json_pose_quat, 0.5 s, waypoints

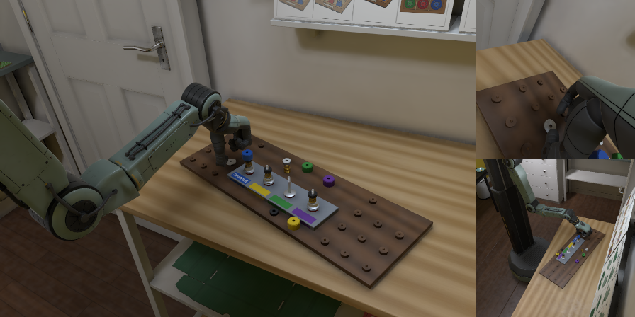R 612 177 837, 0 0 -100, 87 49 0, 20, tips 23 29 128, 23 84 130, 8 53 89, -13 48 80. Base. Camera 142 -632 1473, 43 70 -57, 80 -58 -12
{"arm": {"position": [0.612, 0.177, 0.837], "rotation": [0.001, -0.504, -0.864, 0.001], "gripper": 0.020, "thumb": [0.023, 0.029, 0.128], "index": [0.023, 0.084, 0.130], "middle": [0.008, 0.053, 0.089], "ring": [-0.013, 0.048, 0.080]}, "base": [0.000, 0.000, 0.000]}

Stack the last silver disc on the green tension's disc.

{"arm": {"position": [0.613, 0.176, 0.819], "rotation": [-0.002, -0.504, -0.864, -0.002], "index": [0.022, 0.084, 0.131], "middle": [0.007, 0.052, 0.089], "ring": [-0.013, 0.048, 0.079]}}
